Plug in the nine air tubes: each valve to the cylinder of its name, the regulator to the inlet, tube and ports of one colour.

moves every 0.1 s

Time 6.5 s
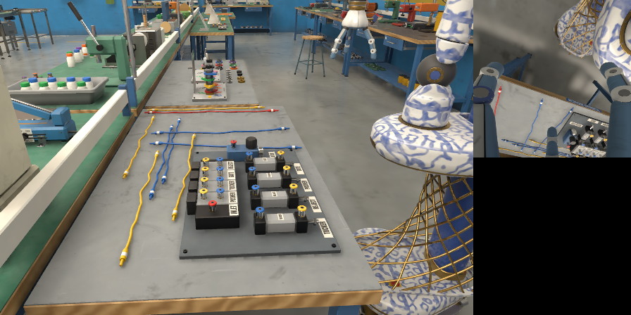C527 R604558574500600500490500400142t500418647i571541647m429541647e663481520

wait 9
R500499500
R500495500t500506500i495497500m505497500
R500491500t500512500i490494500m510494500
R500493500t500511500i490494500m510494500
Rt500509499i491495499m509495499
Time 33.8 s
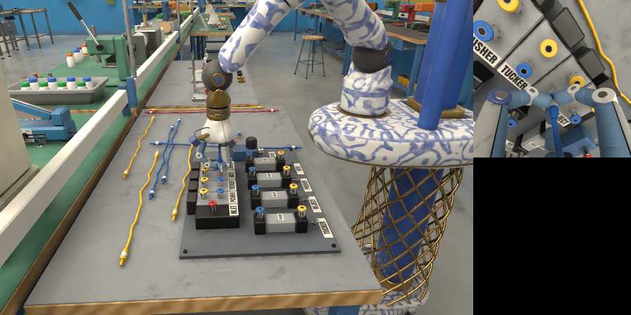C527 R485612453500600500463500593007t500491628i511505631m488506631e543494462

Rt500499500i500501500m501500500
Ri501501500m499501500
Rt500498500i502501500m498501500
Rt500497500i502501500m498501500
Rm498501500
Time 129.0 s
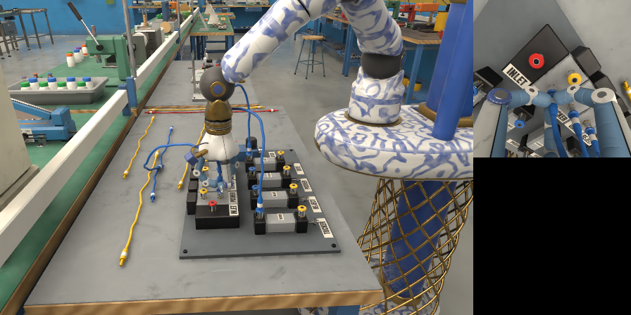C527 R486610425499600500463500593007t500490628i511505631m487504630e550499434

R501515499
R501516499
hold
hold
R501506500
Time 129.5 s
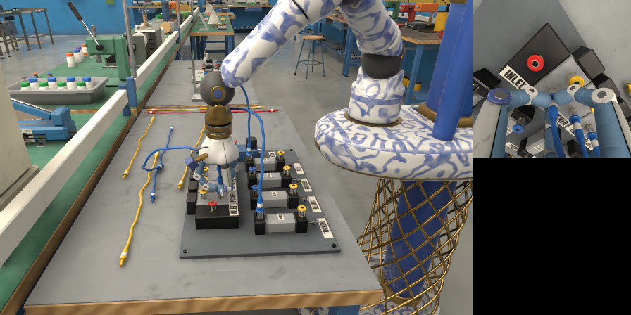C527 R486613425499600500463500593007t500490628i511505631m488506630e549500434

R501504500t500509494i482491485m518491486
Rt500503498i493496496m507497496
Rt500499500i499500500m501500500
Rt500498500i501501500m499501500
Rt500497500i502501500m498501500
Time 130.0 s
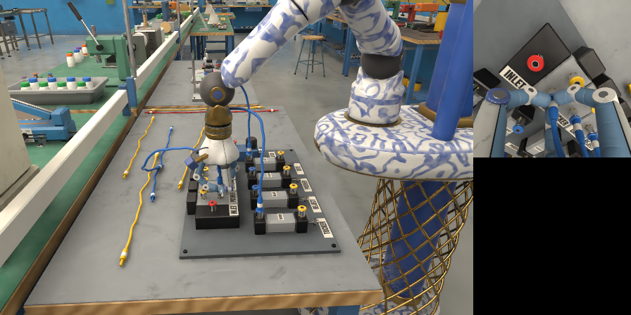C527 R486613425500600500463500593009t500489628i511505630m487506630e549500434

Ri502501501m498501500
R500502500i502501501
Ri502501502m498501501
R500501500t500498500i504502502m497502501
R500497500t500493502i509506503m493505502e503500498
R500493500t500492504i511507504m492506503
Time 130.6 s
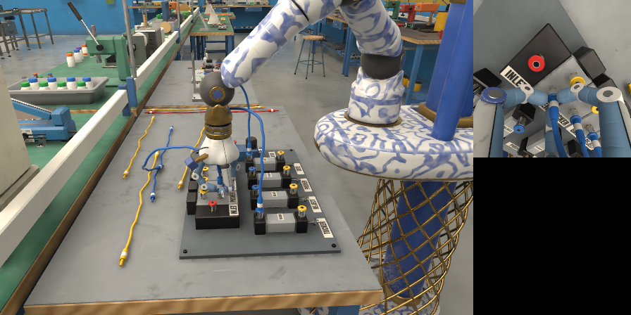C527 R486613425500600500463500593021t500483629i517509632m482509631e549500434

R500494501i508506502m495504502
R500497501t500496502i502502500m499501501
Rt500498501i499500499
hold
R501499499
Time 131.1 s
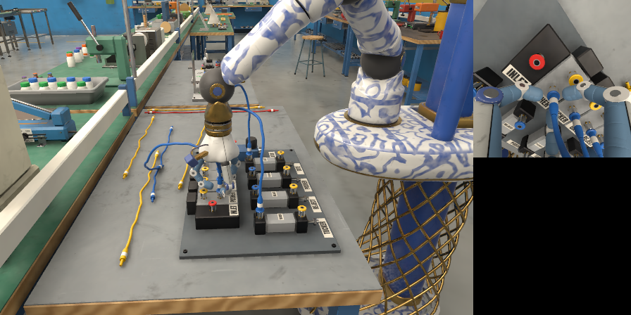C527 R486611425500600500463500593030t500477632i521512632m480511632e550499434

R503497494
R505494488
R507492482i499500500
R509491478
R510491477
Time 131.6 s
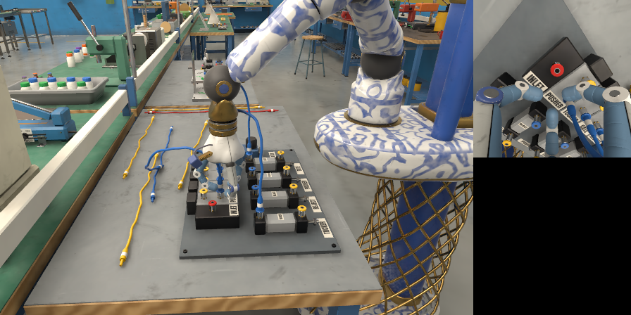C527 R489608416500600500463500593030t500477632i520512632m480511632e554498431

R508492480
R506496486
R504501491
hold
R500501499
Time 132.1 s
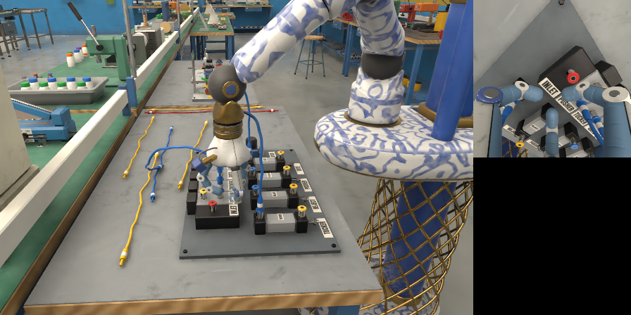C527 R491607411500600500463500593030t500477632i520512632m480511632e556499429

R500500500
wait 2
B506506500
B516517500
B527527500
B531532500
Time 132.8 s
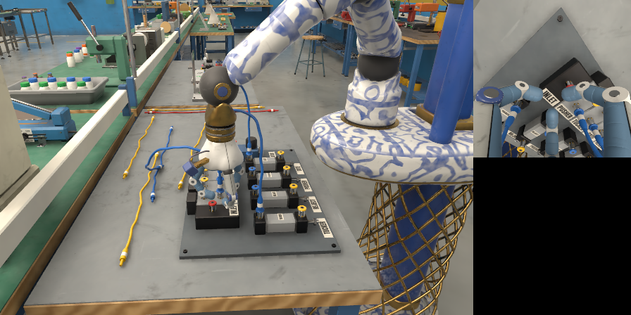C527 R486607405500600500463500593030t500477632i520512632m480511632e551499423

B529530500
B521522500
B511511500
hold
hold
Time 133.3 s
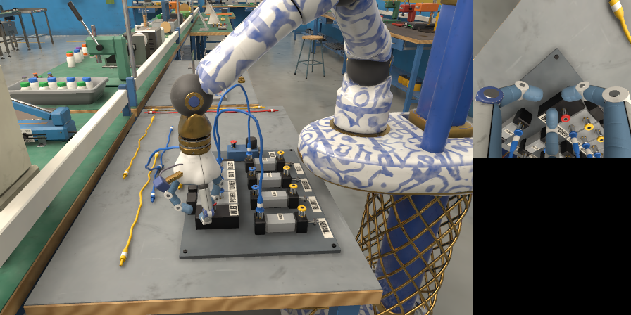C527 R477607395500600500463500593030t500477632i520512632m480511632e542499413

hold
hold
hold
hold
R497492505500498500500
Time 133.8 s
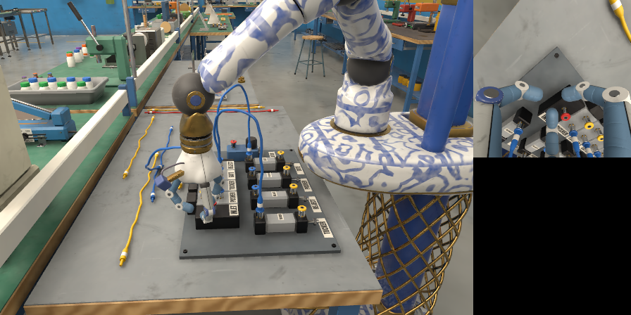C527 R477607395500600500463500593030t500477632i520512632m480511632e542499413

R494483510501495500500
R491474516502490499500
R489468519503486499500
R486461523504480499500
R484456528504474498500
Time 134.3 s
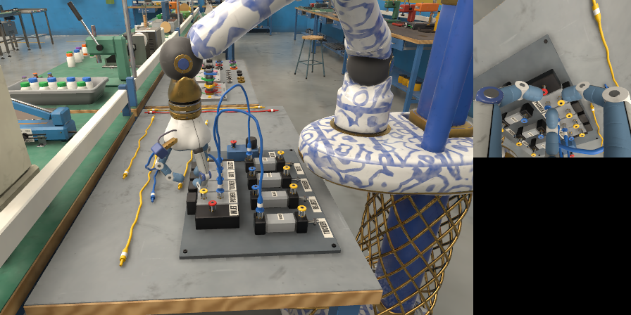C527 R471590405500600505440496580030t500477632i520512632m480511632e542492420

R481455531505470496500
R480458534506469495500
R478464536507467495500
R477472538507467494500
R476481541507468493500
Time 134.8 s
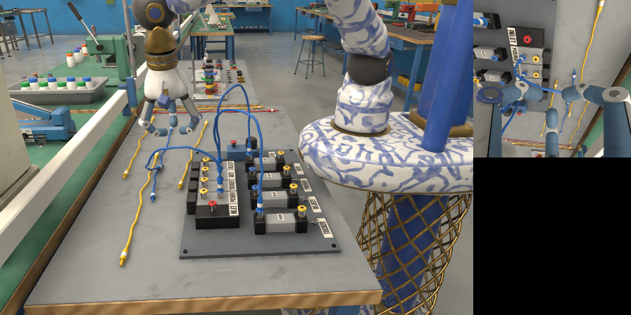C527 R461571425503599516406497534030t500477632i520512632m480511632e536488431

R475489542506468492500
R475494543506467490500
R475498543506468489500
R474500544506468489500
R473501545506469488500
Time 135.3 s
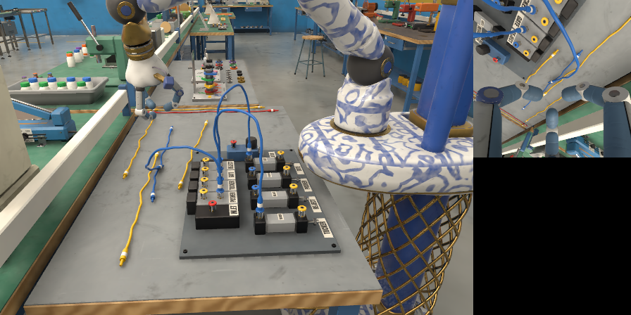C527 R448569448508595530404515478030t500477632i520512632m480511632e524494439

R473502546505469486500
R472505547505469485500
R472513547504470484500
R474525544504471483500
R482542531503474483500
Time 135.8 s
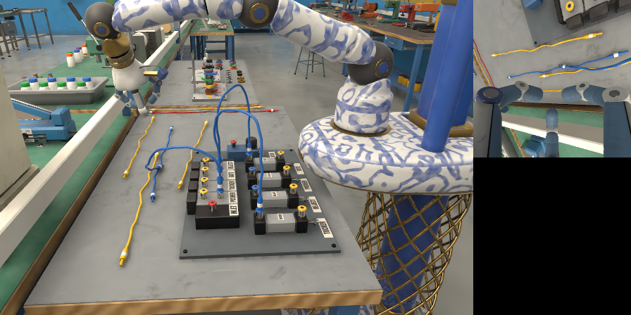C527 R435576472516589542436542436030t500477632i520512632m480511632e508512450

R491553515502477485500
R497554503501481487500
R499549500501486490500
R500541499501491493500
R500534499500494496500
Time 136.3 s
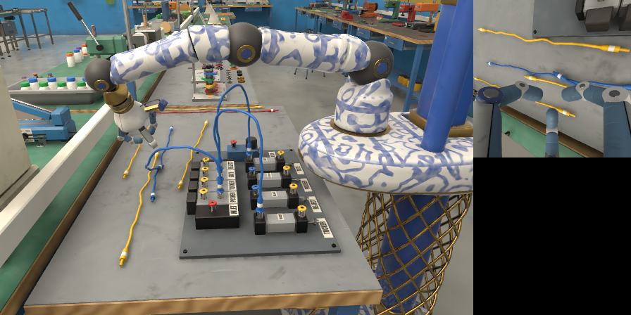C527 R434601474521585549465553423030t500477632i520512632m480511632e501533452

R501527499500497498500
R500519500
R500510500
hold
R500500500
hold
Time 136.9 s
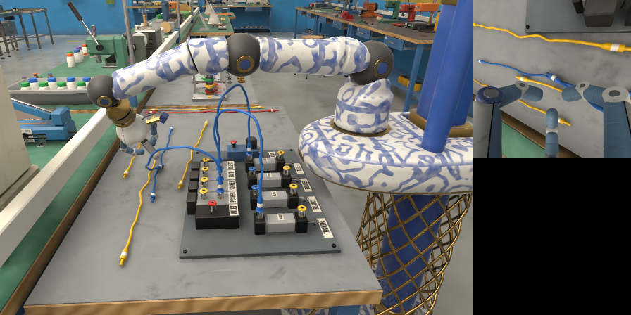C527 R434608474521585549466553422030t500477632i520512632m480511632e500538452

R500501501
R502505505499498501500
R504510510497495501500e505477495
R506515513495491501500
R507519515494489502500
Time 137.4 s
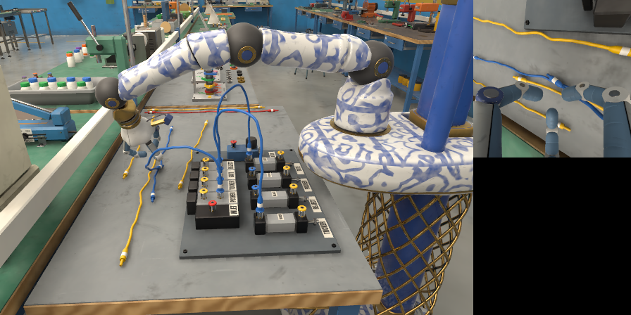C527 R435613478517587547471550418030t500477632i520512632m480511632e501531451

R506521514494490502500
R505520510495493502500
R502517507497496501500
R501514504
R501513502
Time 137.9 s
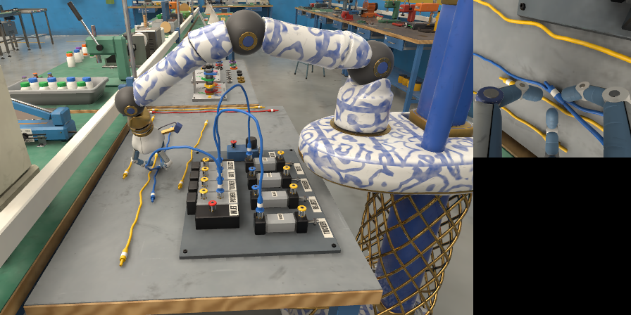C527 R437623482510590542480544412030t500477632i520512632m480511632e502527453

R500513501
R500510500
R500508500
hold
hold
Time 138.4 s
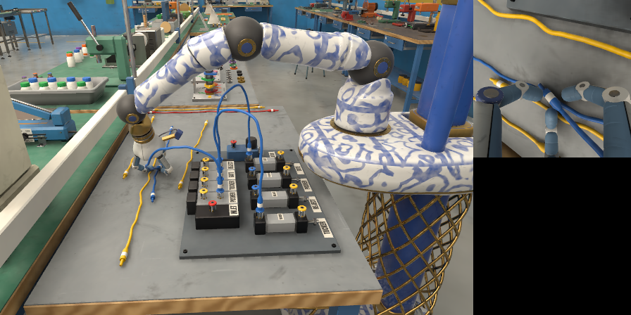C527 R437627482509590542480543412029t500477632i520512632m481510631e501530453

Rt500502501i498499501m501501502
Rt500504501i496498501m503500502
Rt500504500i496497500
Rt500505500i495497500m504499501
Rt500504500i495497500m504499501
Rt500504500i495497500m504499501
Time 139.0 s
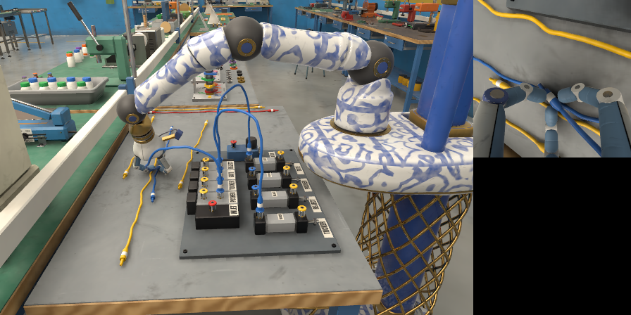C527 R437627482509590542480543412017t500483633i514508633m485507632e501530453

Rt500499500i495497500m504499501
Ri495497500m504499501
Rt500501499i498499498m501501500
Rt500505498i495498496m504500498
Rt500507497i492496494m507498496
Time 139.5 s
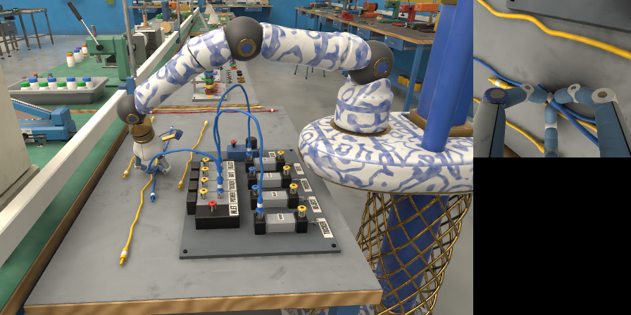C527 R437627482510590542480543412012t500485632i511506633m487506632e501530453

Rt500506497i492496494m508497495
R501500500
R501496500
R500492500
R500488500t500500501i494499496m505498497
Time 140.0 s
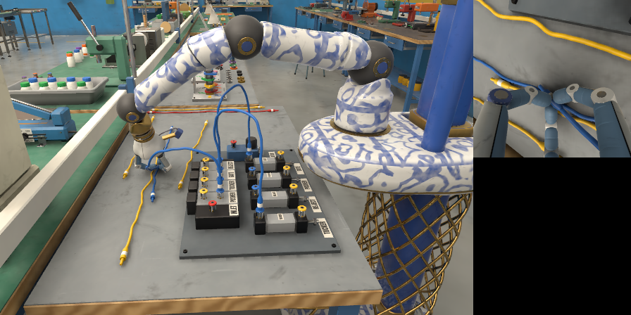C527 R437626482510590542480544412007t500490629i511504632m488506632e501529453

R500487500
R500484500
R500482500
R500487500i494499497
hold
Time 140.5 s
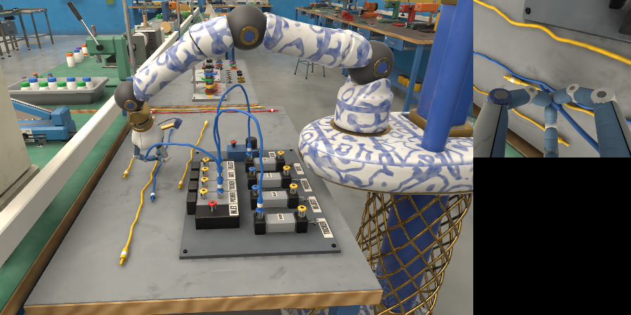C527 R437618482510590542480543412008t500490630i511504632m487505632e503523453

hold
hold
hold
R500490500
R500479500
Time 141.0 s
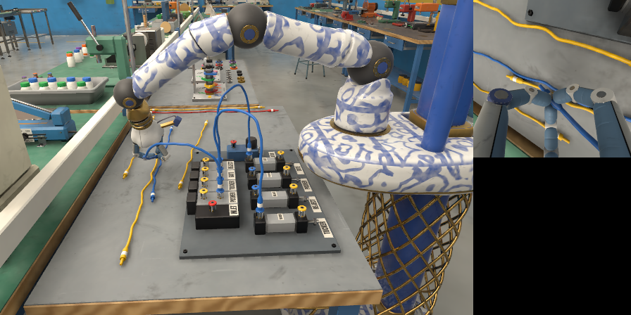C527 R437616482510590542480544412008t500490630i511504632m487505632e503523453

R500468500
R500462500
R500452500501500500500
R500445500502500500500
R500438500i494498496m506499497
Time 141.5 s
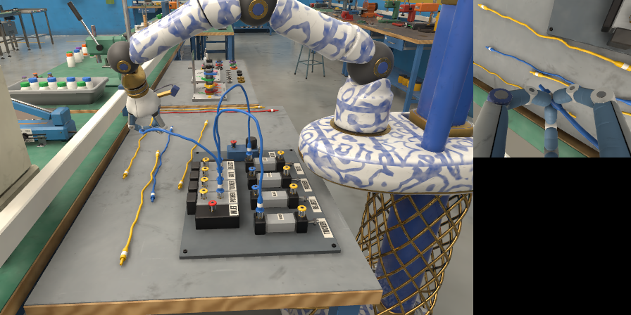C527 R437592483509589544480545413008t500490630i511504632m487505632e507511453

R500436500t500501499i493498495m507498496
R499436500499500499500t500502499i492497495
R499439500m508497495
R499446500
R500452501
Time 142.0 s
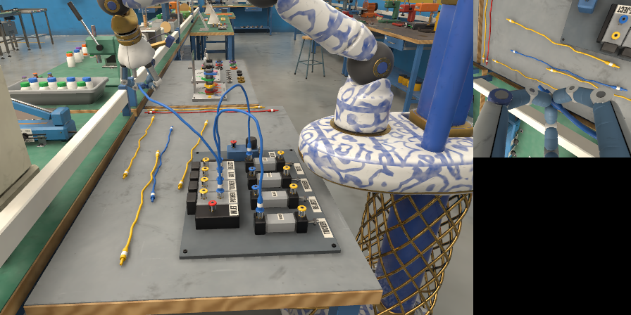C527 R437561482509590543480544412007t500490629i511504633m487505632e512502456

R500460501
R500467500
R500475500t500501500i492498494
R500482500
R500491501
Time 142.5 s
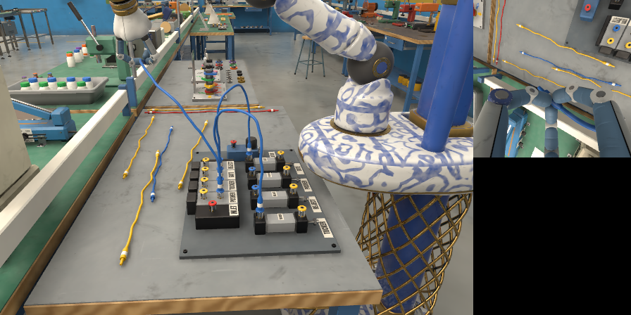C527 R437546482510590543480544412007t500490629i511503633m488506632e511502458

R500497500
hold
Ri491498494
R500500500499500500500
B496503500
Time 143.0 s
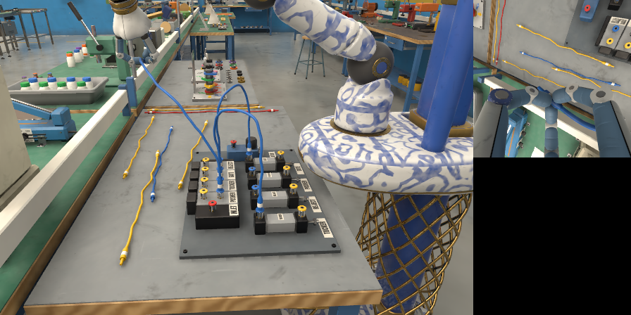C527 R437546482510590542480543412007t500490629i511503633m488506632e511503458

B490509500
B483516500
B477521500
B472526500
Ri491499494 B468529500
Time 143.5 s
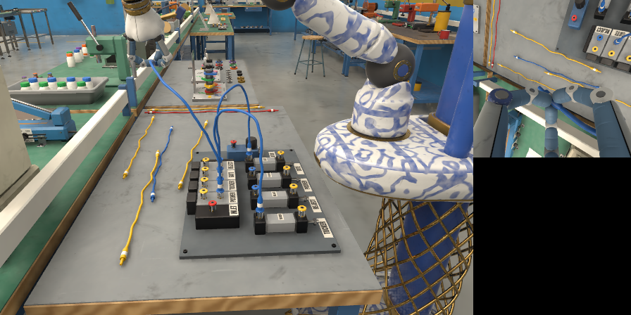C527 R448546473510590542480543412007t500490629i511503633m487506632e521503450

B467531500
B466531500
B467530500
B470527500
B475524500
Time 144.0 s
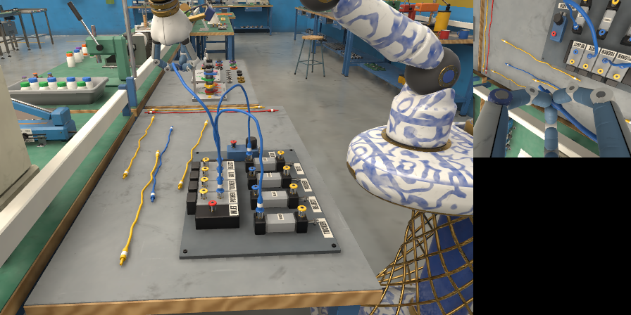C527 R466546458510590542480543412007t500490629i511504633m487506632e538503435

Rt500499502i493500496m505498497 B480518500
B487512500
B494505500
hold
Ri494498496
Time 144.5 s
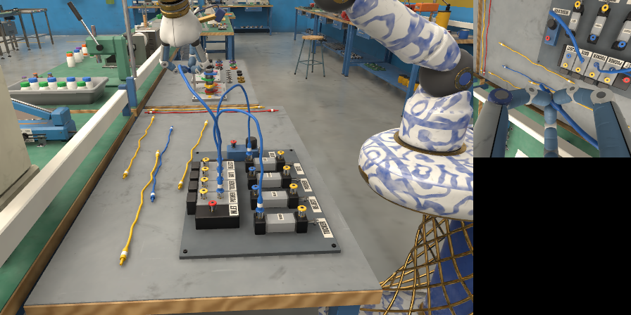C527 R470546454510590542480543412008t500489631i510505633m487505632e544503430

Rt500500499
hold
Rm506499497
Ri495498496
hold
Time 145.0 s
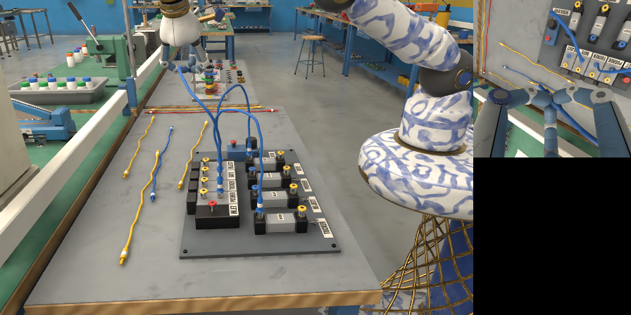C527 R470546454510590542480543412008t500489630i510504632m487505632e544503430

hold
hold
hold
hold
R502500500
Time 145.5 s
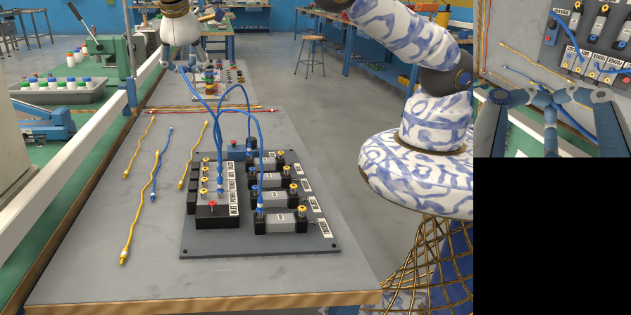C527 R470546454510590542480543412008t500489630i510504632m487505632e544503430

R509502498497499499500
R518504495493497497500t500501500
R529507493487494495500
R536510491481492493500t500502500i494498496m507499496
R541512491474492492500i493497495m508498496
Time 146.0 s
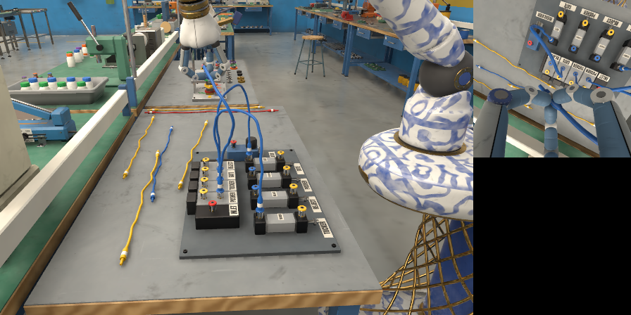C527 R483550450514596523491524403007t500490630i511504633m487505632e554489433

R542512491469493493500t500502499i492497494m508498495
R541509495466495496500
R540504499466499498500m508497495
R542501500465503501500
R543502500466508504500t500501500
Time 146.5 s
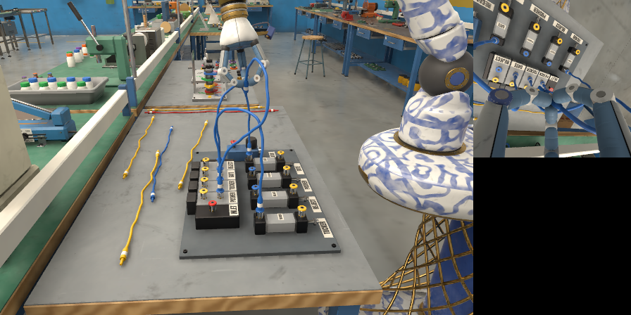C527 R505554446515593466495467406007t500490629i511503633m488506632e570476448

R543508500468513507500
R541517499472518508500
R533528500477523506500
R525538500481528505500
R515544500486530506500
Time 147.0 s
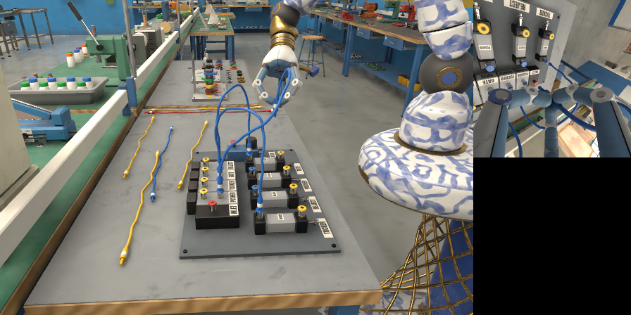C527 R521567444481570431472429435007t500490629i511503633m488506632e585470456

R507547500492532507500i491498494
R499549502498533503500e490505506
R492549506502533498500
R482541510504529495500
R474531514505524494500
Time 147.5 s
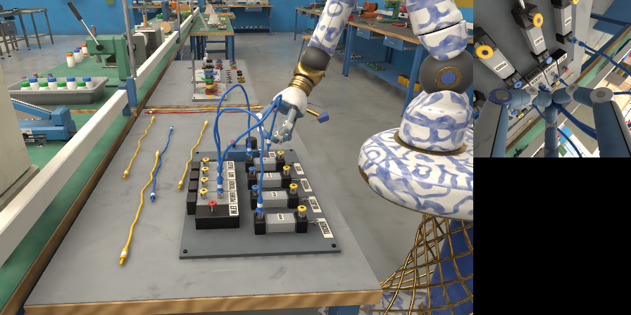C527 R516590447447569451444428460007t500490629i511503632m488505632e579473460

R471522514504517495500
R474517512503510496500i491499494
R483515508501505498500
R491514504
R497509501t500500501i493498495m507498496
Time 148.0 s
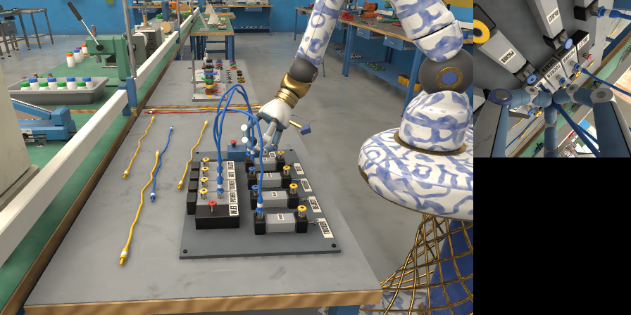C527 R507599452445573460435432466007t500490629i510504633m487505632e570479462

Rt500499501i494499496m506499496
R500500499
hold
Ri494498496
R500500500501500500500m506500497
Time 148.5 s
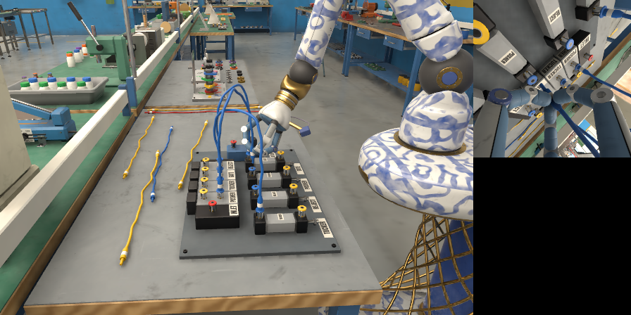C527 R506600452444573460435432466008t500489630i510504633m487505632e569480462

R501503501504500501500
R503507502507500501500
R503508502506500500500
R501507501
R498506500
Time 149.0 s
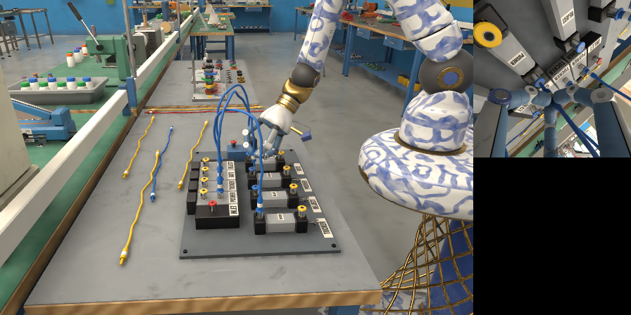C527 R507603453444575465435434461008t500489630i510504633m487505632e568480461

R495505500
R497504500
R500503500i495497496
hold
hold
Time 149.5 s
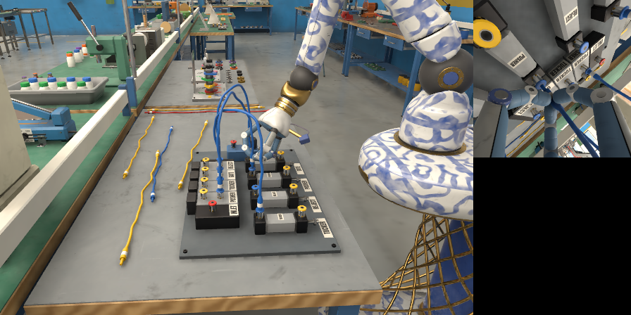C527 R506605453444575465436434461008t500489630i511504633m487505632e566482461

R500500500m506501497
hold
hold
R500500500504500493500
R500501499508499486500
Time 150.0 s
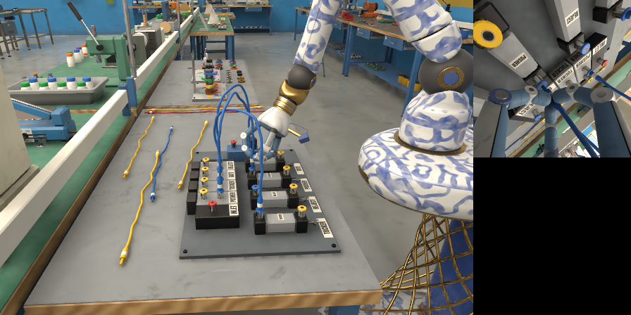C527 R506605453449580468431440459008t500489630i511503633m488505632e566481460

R499500499511499484500t500501500i493499496m506499497
R498500500511500484500i492499495m507498496
R498500501511500484500t500502499i491499495m507497496
R498500501512500483500m508497495
R499501500512500483500
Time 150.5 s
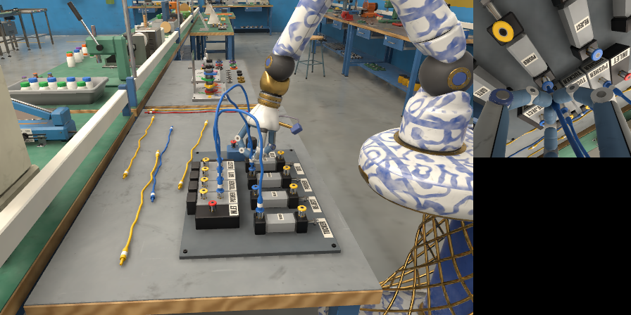C527 R506606453476596484419471449007t500491630i511504632m487504632e565479446

R500501500512501483500
R500501500512501483500
R500501500511500484500
R500501500507500490500
R501501501503500495500
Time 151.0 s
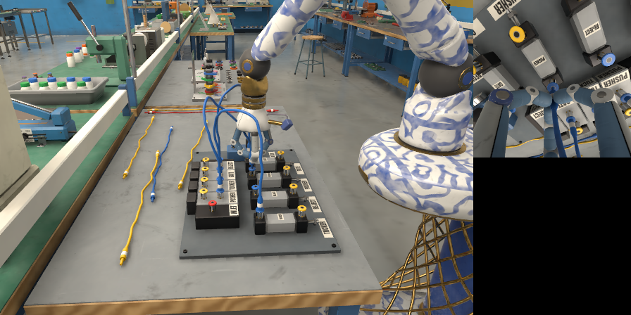C527 R507606453499600500415499448007t500491630i511505633m487504632e559486427

hold
Ri492496494
Rt500502498i490495493m510498494
R503501499t500504497i487493490m513496492
R504501498t500505497m514496491
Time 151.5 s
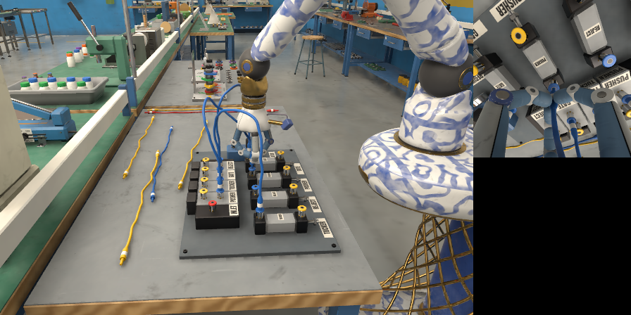C527 R507606453500600500415500447007t500491629i511505632m487504632e559486427

R503502499
R502504500i487493490
R502505500m514495491
R502506500
Ri486494490
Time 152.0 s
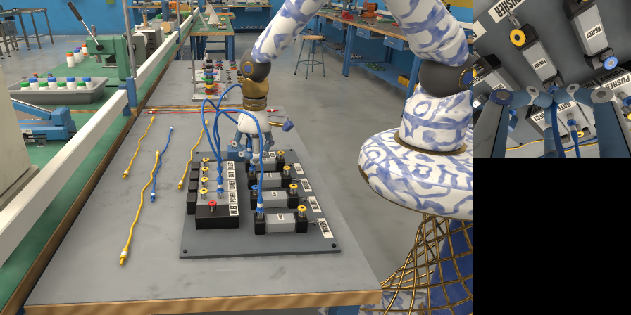C527 R508607453500600500415500447007t500491629i511504632m487505632e558486427

hold
hold
Rm513494490
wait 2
R501501500t500506496i484493487m516492488
R501502499t500511491i477489478m522488479
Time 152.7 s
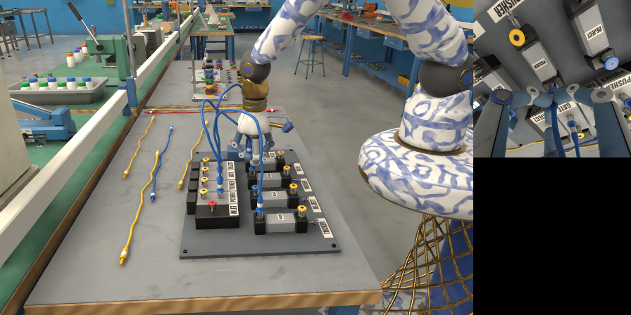C527 R508607453500600500415500447007t500491629i511504632m487505632e558487427

Rt500512491i476488477m524488478
R501504500i476488476
R502505500
R502507500t500512491m524487477
R502508500
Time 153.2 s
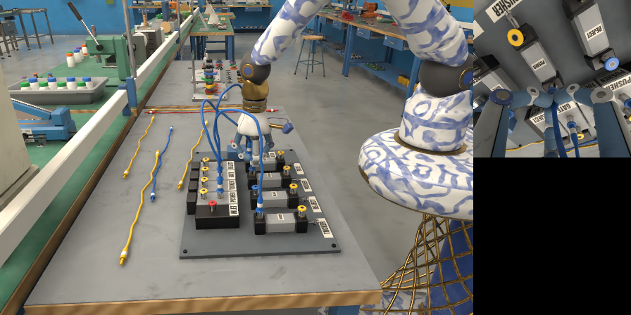C527 R507608453500600500415500447006t500492629i511504632m487505632e558487427

R502510500
R502511500
R502512500m524488479
R502511500
hold
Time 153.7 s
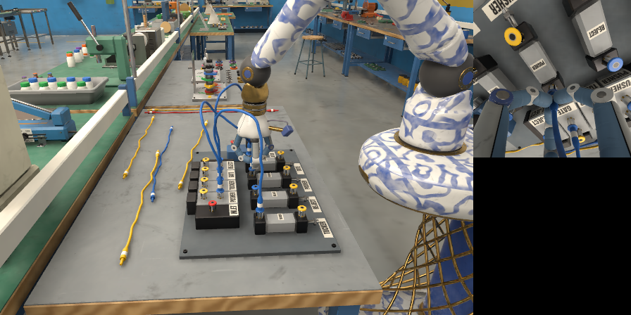C527 R507610453499600500415499447007t500491629i511505632m487505631e557488427

R502506499
R502504499t500510493i481490484m519491486
Rt500503498i492496495m507497496
Rt500499500i499500500m501500500
Rt500498500i501501500m499501500
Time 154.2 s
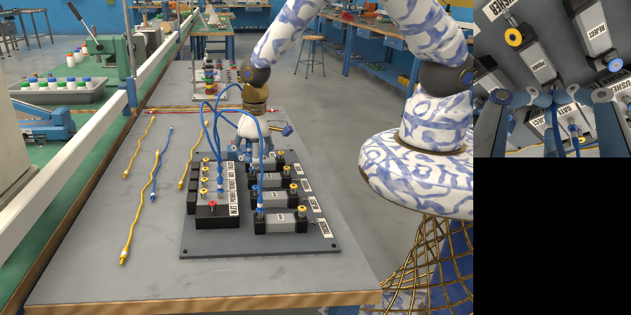C527 R507610453500600500415500447007t500491629i511504632m486505631e557488427

Rt500497500i502501500m499501500
R501502500500500500500t500497500i503502500m498501500
Rt500497500i503502500m497502500
hold
R500500499t500498500i502501500
